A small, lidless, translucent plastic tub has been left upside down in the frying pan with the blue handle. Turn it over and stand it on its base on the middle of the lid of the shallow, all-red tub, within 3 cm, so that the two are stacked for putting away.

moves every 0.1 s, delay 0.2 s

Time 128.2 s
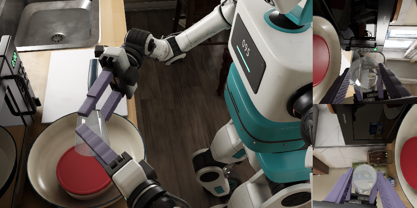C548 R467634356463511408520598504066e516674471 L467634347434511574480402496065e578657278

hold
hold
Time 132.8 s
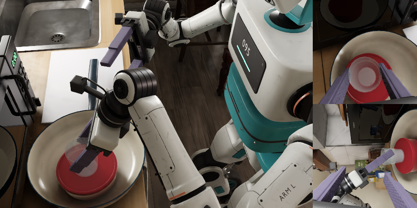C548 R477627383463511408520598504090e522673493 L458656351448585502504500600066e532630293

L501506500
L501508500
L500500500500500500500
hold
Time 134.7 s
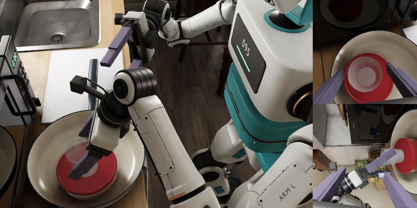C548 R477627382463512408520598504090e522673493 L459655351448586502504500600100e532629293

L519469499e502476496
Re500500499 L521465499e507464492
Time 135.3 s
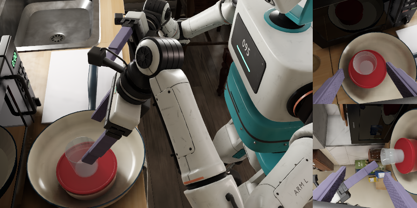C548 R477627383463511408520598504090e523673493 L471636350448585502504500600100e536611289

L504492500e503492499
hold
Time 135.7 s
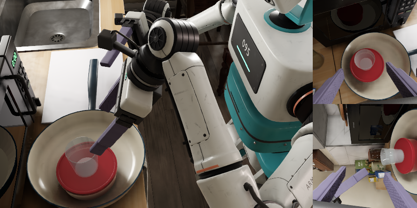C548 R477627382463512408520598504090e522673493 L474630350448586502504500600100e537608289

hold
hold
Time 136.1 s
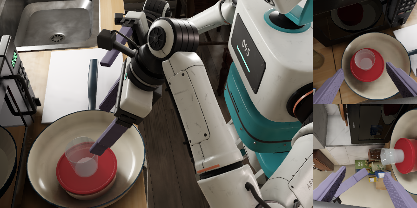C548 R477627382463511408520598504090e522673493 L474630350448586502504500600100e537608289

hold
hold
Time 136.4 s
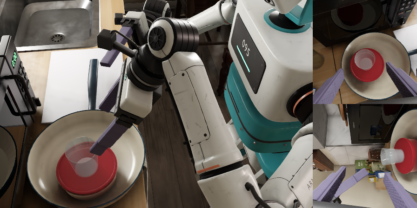C548 R477627382463511408520598504090e522673493 L474630350448586502504500600100e537608289

done
